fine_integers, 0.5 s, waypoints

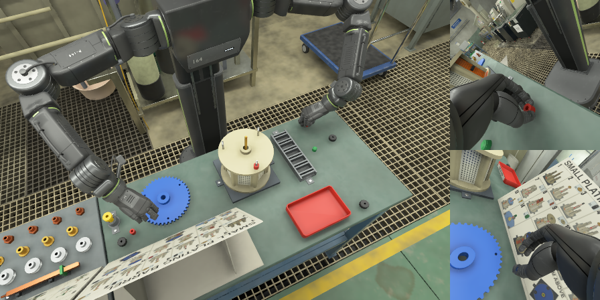R 466 -391 110, -1 0 -100, 79 61 0, 24, tips 13 21 105, 20 57 106, 5 58 105, -8 33 55, -18 33 50. L 358 267 15, 0 -1 -100, 38 92 -1, 8, tips 13 -28 104, 20 -48 106, 5 -49 105, -8 -33 51, -18 -33 46. Base. Camera 837 -281 824, -53 21 -82, 44 90 -6
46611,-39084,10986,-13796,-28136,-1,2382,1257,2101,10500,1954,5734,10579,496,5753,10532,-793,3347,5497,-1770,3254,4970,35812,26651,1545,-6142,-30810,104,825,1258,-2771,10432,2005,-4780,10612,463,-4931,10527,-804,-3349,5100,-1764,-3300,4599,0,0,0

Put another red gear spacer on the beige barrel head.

45890,-47101,8243,-11454,-29234,-9,2387,1271,2092,10502,1951,5729,10580,495,5759,10530,-796,3353,5511,-1751,3253,4973,35818,26623,1546,-6147,-30806,121,0,1370,-3499,10214,1905,-4180,10412,460,-4603,10402,-806,-3354,4943,-1770,-3399,4376,7,20,2
